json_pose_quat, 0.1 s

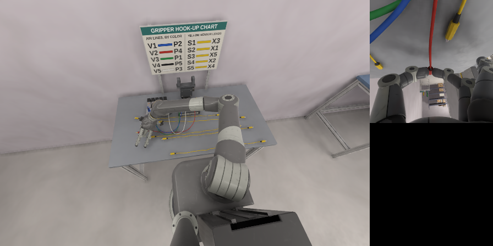R 493 393 897, -11 62 -78, -99 -4 12, 5, tips 0 -18 158, 30 111 168, 0 11 160, -30 112 167. Base. Camera 7 146 1762, 51 -8 -86, -15 -99 0
{"arm": {"position": [0.493, 0.393, 0.897], "rotation": [0.189, -0.665, 0.668, 0.276], "gripper": 0.005, "thumb": [0.000, -0.018, 0.158], "index": [0.030, 0.111, 0.168], "middle": [0.000, 0.011, 0.160], "ring": [-0.030, 0.112, 0.167]}, "base": [0.000, 0.000, 0.000]}

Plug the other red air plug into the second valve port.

{"arm": {"position": [0.506, 0.388, 0.935], "rotation": [0.151, -0.693, 0.670, 0.222], "gripper": 0.000, "thumb": [0.000, -0.009, 0.153], "index": [0.030, 0.105, 0.171], "middle": [0.000, -0.002, 0.153], "ring": [-0.030, 0.107, 0.170]}}
